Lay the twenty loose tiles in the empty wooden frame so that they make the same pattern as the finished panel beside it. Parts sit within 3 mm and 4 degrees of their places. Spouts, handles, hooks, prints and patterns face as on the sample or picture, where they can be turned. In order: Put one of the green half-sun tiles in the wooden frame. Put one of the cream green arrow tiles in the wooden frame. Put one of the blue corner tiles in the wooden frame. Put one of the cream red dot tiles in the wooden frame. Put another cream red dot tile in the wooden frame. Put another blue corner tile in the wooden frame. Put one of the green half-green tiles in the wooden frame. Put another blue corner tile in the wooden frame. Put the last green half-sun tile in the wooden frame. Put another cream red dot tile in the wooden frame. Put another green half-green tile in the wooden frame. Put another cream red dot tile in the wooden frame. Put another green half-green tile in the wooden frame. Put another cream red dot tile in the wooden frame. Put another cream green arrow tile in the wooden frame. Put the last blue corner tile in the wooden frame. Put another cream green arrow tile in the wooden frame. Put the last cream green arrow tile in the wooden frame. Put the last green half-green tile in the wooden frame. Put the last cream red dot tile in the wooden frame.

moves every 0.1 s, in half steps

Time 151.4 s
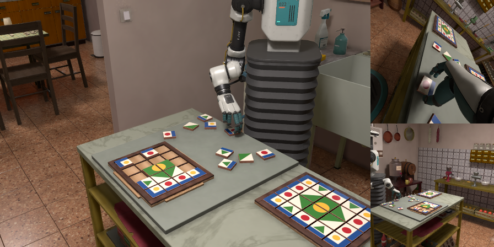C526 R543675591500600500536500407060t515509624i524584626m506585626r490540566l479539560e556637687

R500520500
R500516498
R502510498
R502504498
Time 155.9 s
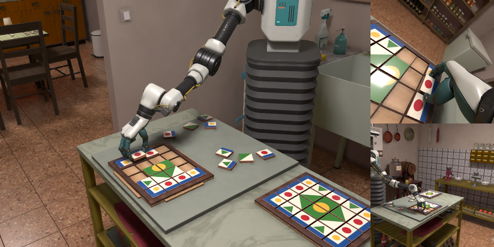C526 R449672539500600500419500441046t515515624i524575626m507576625r490542556l478541551e519611616

hold
hold
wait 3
R504494504
R506492505
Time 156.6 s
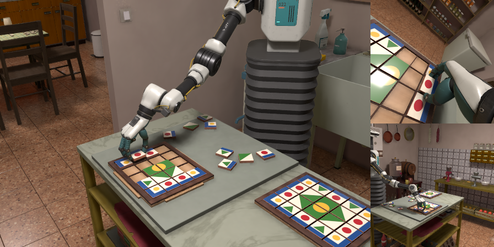C526 R449672540500600500419500441046t515515624i524575626m507576625r490542556l478541551e520611616

hold
hold
R502496504
hold
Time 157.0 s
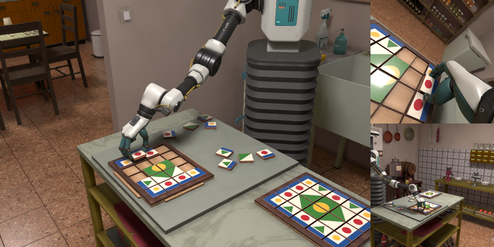C526 R449672540500600500419500441046t515515624i524575626m507576625r490542556l478541551e520611616

R502498502500502500500
R502500500500504500500
R502500500500506500500
R502500502
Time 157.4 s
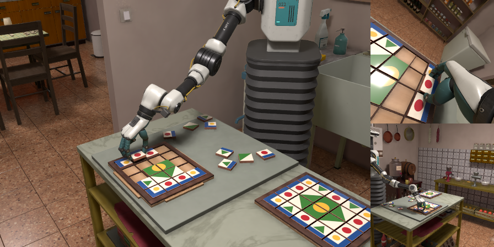C526 R449673540500600500418500443046t515515624i524575626m507576625r490542556l478541551e520611615

R502502502
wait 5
Rt500507499i500495499m499498499
Rt500501500i500499500m500499500
Rt500498500i500502500m500502500
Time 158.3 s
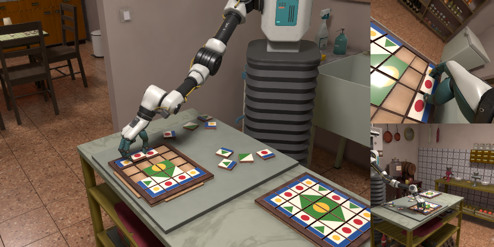C526 R448673540500600500417500444047t515513624i524575626m506576625r490542556l478541551e520610615

R504496502t500497500i500504500m500504500
Rt500494500i500511500m500508500r500499502l500499502
Rt500495500i500511499m500506500r500499504
Rt500499500i500509499l501498505
